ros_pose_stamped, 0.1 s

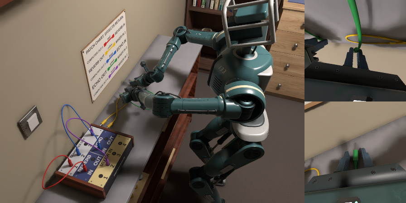R 571 -225 18, 71 -40 -58, -49 -87 1, 36. L 607 -71 42, 61 -55 -57, 67 74 1, 13. Base. Camera 306 1041 1078, 9 -72 -69, -99 -11 -1
right_pose: {position: {x: 0.5707, y: -0.2252, z: 0.0183}, orientation: {x: 0.861, y: -0.224, z: 0.441, w: 0.120}}
right_gripper: {position: 0.0355}
left_pose: {position: {x: 0.6066, y: -0.0710, z: 0.0417}, orientation: {x: 0.318, y: 0.826, z: -0.164, w: 0.435}}
left_gripper: {position: 0.0125}
base: {forward: 0.0000, left: 0.0000, turn_left: 0.000}

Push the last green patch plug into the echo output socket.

right_pose: {position: {x: 0.5708, y: -0.2252, z: 0.0134}, orientation: {x: 0.861, y: -0.224, z: 0.441, w: 0.119}}
left_pose: {position: {x: 0.6067, y: -0.0713, z: 0.0416}, orientation: {x: 0.318, y: 0.826, z: -0.164, w: 0.435}}
left_gripper: {position: 0.0000}
base: {forward: 0.0000, left: -0.0001, turn_left: 0.000}
